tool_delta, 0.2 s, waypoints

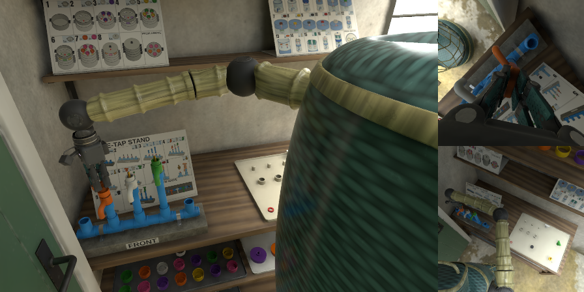R -397 465 625, 0 100 0, -69 -1 72, 14. Base. Camera 722, -2 48 88, 100 4 0

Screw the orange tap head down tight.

R499501499501500505518 B500500500
